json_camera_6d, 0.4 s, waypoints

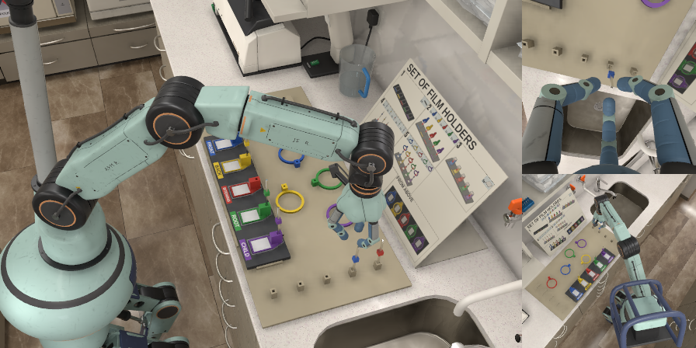R 196 125 1151, 0 67 74, 100 -3 2, 25, tips 0 -21 146, 18 10 147, -18 10 147. Base. Camera 1086, -1 -68 -74
{"arm": {"position": [0.196, 0.125, 1.151], "rotation": [-0.038, -0.740, 0.672, 0.999, -0.030, 0.024], "gripper": 0.025, "thumb": [0.000, -0.021, 0.146], "index": [0.018, 0.010, 0.147], "middle": [-0.018, 0.010, 0.147]}, "base": [0.000, 0.000, 0.000]}

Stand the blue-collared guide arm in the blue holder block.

{"arm": {"position": [0.206, 0.164, 1.183], "rotation": [-0.039, -0.736, 0.676, 0.999, -0.036, 0.018], "gripper": 0.026, "thumb": [0.000, -0.020, 0.146], "index": [0.018, 0.011, 0.147], "middle": [-0.018, 0.010, 0.147]}, "base": [0.000, 0.000, 0.000]}
